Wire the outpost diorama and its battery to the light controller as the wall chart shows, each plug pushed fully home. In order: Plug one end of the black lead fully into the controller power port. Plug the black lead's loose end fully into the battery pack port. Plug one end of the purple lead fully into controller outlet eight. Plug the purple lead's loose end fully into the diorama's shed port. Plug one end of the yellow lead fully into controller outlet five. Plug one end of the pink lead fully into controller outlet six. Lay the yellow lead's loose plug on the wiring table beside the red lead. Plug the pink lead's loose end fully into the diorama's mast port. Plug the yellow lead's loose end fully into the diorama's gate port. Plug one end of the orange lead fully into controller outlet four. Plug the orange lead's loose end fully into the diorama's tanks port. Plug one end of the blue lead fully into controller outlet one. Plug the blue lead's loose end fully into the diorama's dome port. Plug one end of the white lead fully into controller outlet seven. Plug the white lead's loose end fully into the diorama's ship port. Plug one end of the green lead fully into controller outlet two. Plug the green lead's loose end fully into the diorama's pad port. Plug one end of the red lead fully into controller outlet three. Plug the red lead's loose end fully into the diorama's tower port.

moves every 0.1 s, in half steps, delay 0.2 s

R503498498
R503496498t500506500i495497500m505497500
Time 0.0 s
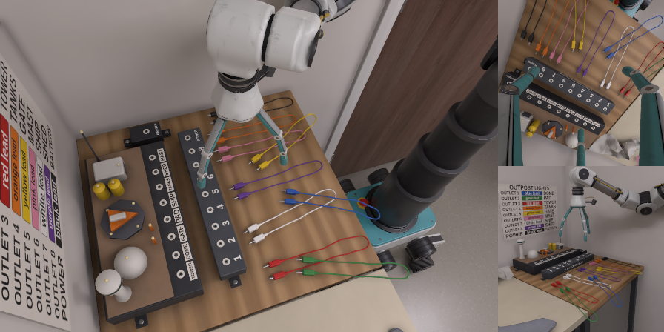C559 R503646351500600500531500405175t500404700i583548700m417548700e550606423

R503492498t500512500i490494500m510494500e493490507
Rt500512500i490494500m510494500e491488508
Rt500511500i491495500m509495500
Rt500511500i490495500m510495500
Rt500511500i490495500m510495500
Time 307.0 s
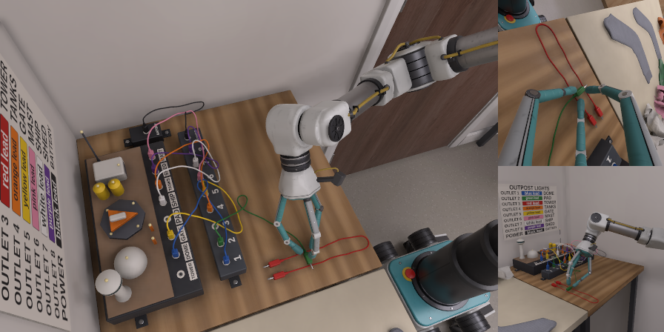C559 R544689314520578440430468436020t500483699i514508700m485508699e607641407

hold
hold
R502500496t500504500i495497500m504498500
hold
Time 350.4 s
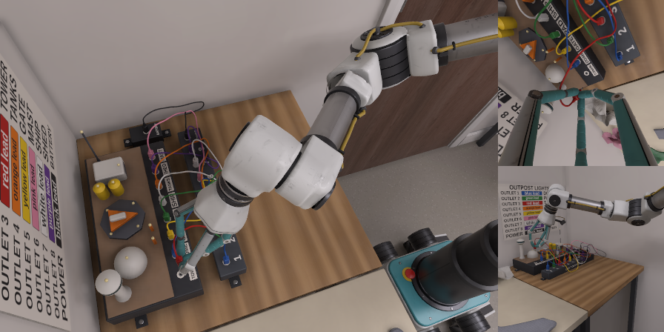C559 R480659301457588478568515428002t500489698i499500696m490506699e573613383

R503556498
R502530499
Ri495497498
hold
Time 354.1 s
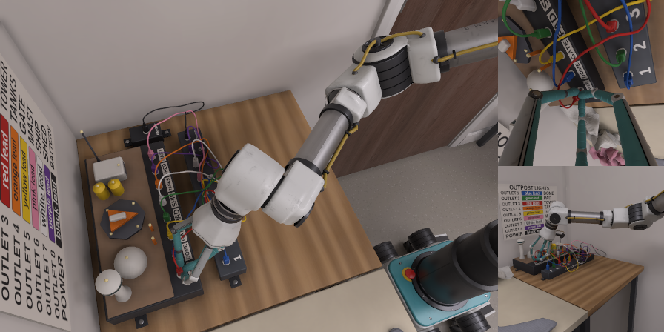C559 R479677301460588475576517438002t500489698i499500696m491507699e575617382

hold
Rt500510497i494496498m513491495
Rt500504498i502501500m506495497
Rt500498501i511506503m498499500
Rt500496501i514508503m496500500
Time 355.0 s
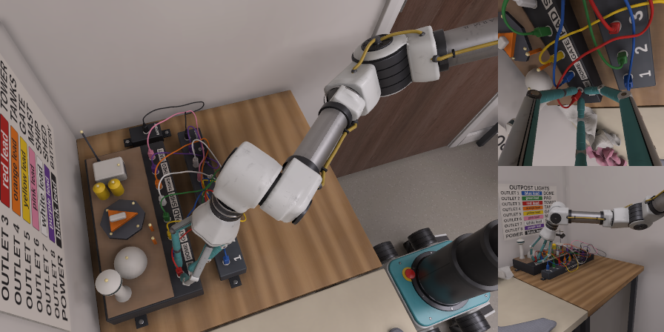C559 R479677301461588474578517440017t500485699i513508699m487507699e575617383

R502492499504500502500
R499484496507502503500
R497476492511502505500
R497474492511504505500
R497478495508504504500
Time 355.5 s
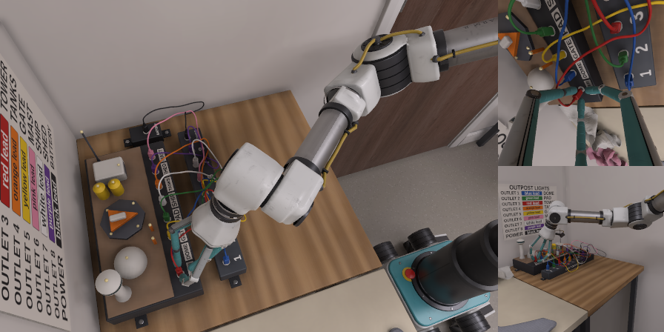C559 R479676301459588476578519440018t500484699i513508699m486508700e575617382

hold
hold
R504496499501500502500
Rt500505500i496497500m505497500
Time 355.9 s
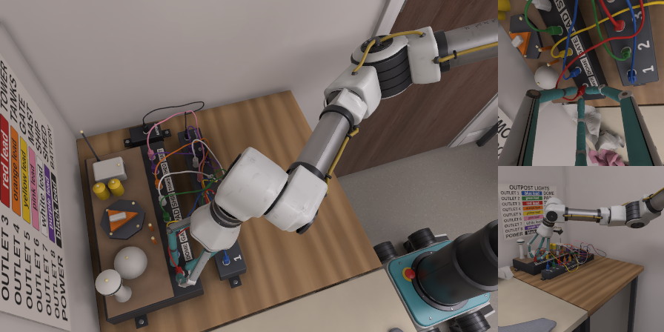C559 R478673300457588480576523439018t500484699i513508699m486508700e574615380

hold
Rt500505500
R502498499t500505500i496498500m505497500
Rt500505500i496498500m505497500
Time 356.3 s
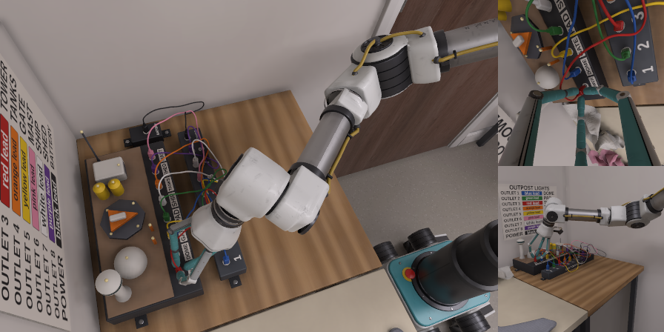C559 R478673300457588481576524440009t500489699i510506699m491506700e574615380

Rt500500499i496498500m501499500
Rt500499499i496498500
Rt500499500i496498500
Ri499500500m503498499
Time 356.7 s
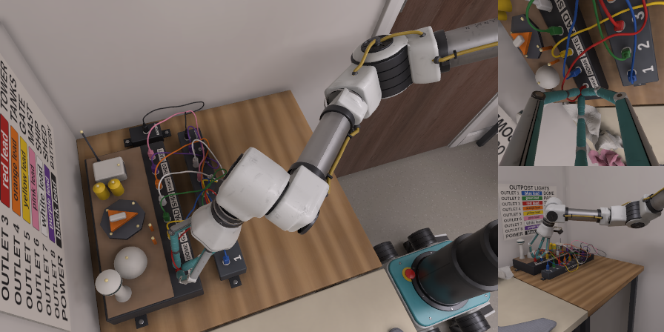C559 R478673300457588481576524440004t500491699i506504699m492505701e574615380

Rt500506498i494496497m510495496
Rt500508497i492495496m512493495
hold
R502502499i493496497
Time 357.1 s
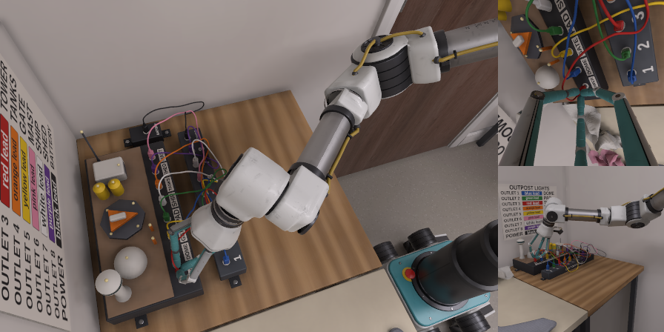C559 R478673300457588481576524440001t500491699i504502699m493504700e574615380

R503508501
R504514499
R506518501
R507522503
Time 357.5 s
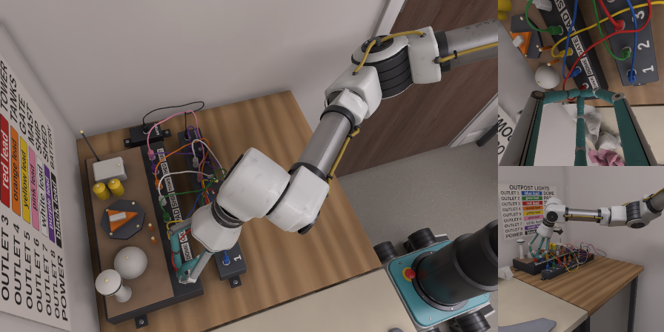C559 R478673300456588480576524440000t500492699i503501698m493503699e574615380

R509526503
R509530503
R507530503
R506528501
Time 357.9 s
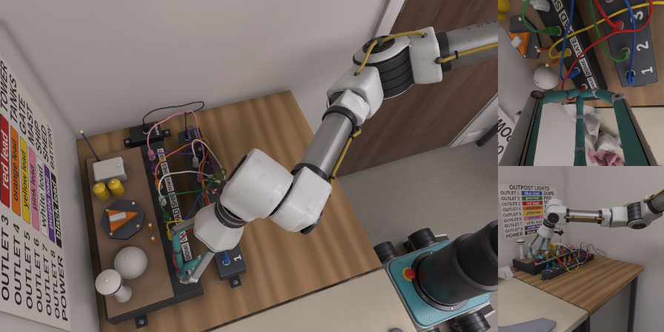C559 R479674301455587480576525439000t500491699i502501698m492502699e574616380

hold
hold
R503512501t500505499i496498498m510497497
R504502499t500500499i502501500m504501499
R508488502t500494501i510506501m497505500
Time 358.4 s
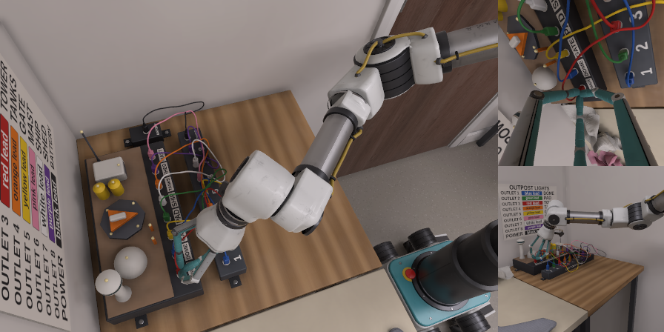C559 R479675300455587480575525439000t500491698i502501698m492502699e575617381

R516474506t500492501i512507501m494507500
R527446511t500492501m493507500
R538422513t500497501m496503501
R552402516
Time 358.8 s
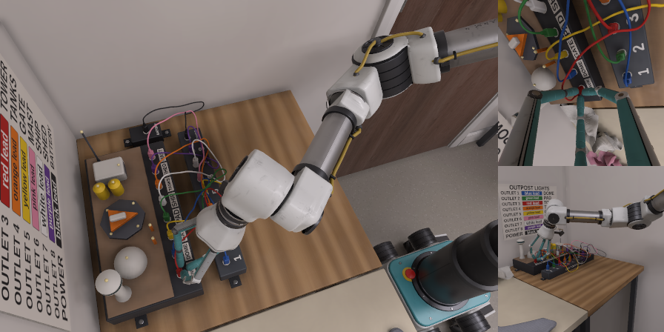C559 R480674301456588481576524440012t500486699i510506699m490506699e575617382

R565396519t500501500
R592404523
R617420528
R636446532
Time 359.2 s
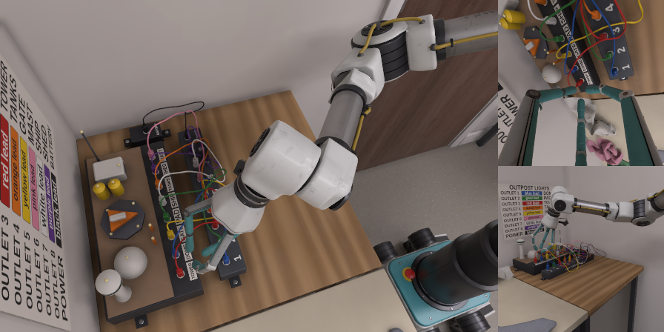C559 R488659304456588481576524439021t500483700i514508699m485509700e574613390

R642466533
R645484533
R642494533t500497500i502501500m498501499
R631498528t500495500i504502500m496502499
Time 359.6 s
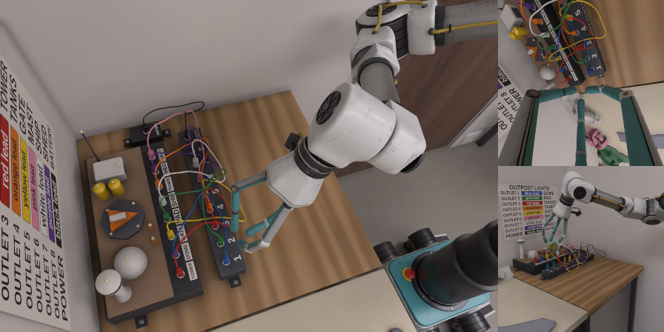C559 R510647310456587480576525439020t500484699i515508699m485509700e579613402

R612500524m496502500
R575500515
R538500506
R514500500
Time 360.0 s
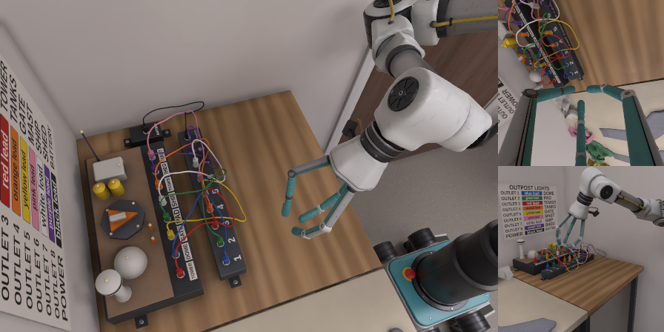C559 R531646315456587480576525439027t500480699i517510699m483510699e585615412

hold
hold
hold
hold
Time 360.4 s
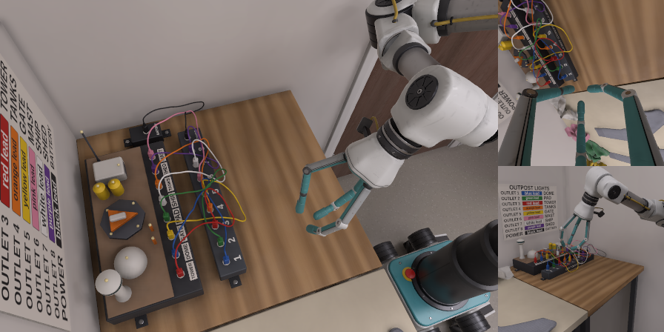C559 R538647316456588481576524440030t500479699i518510699m481511700e586615414

hold
hold
hold
hold
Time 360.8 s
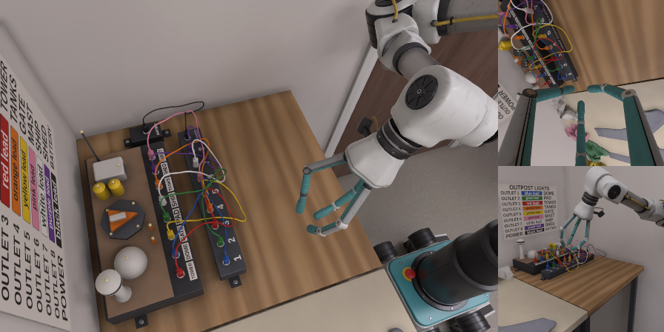C559 R538647316457588481576524440030t500479699i518510699m481511700e586615413

hold
hold
hold
hold
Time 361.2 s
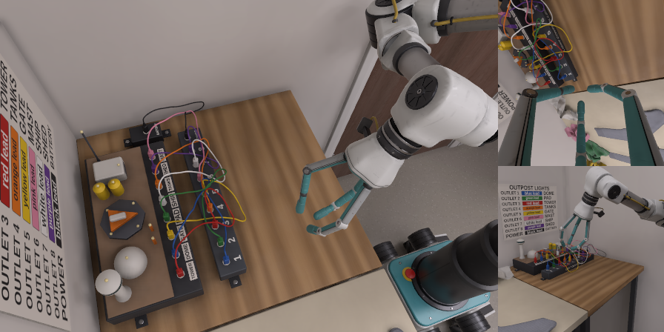C559 R538647316457588481576524440030t500479699i518510699m481511700e586615413

done
